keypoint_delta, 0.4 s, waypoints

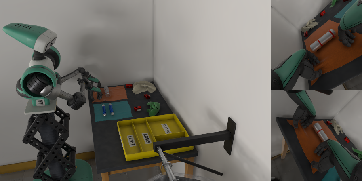R -361 1054 1873, -2 100 1, 75 1 66, 27, tips 15 25 124, 21 69 125, 4 67 125, -12 67 121, -28 69 109. L -381 1053 2025, 0 100 0, -98 -1 -20, 24, tips 15 -28 125, 21 -66 126, 4 -66 125, -12 -66 122, -28 -69 110. Base. Camera 1069, -1 47 88, 100 3 0

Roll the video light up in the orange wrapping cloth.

R505504504510500507489500489t500507500i500493500m500492500r500492500l500491500 L505503502517501503483501496t500491500i500510500m500508500r500508500l500509500 B500500500
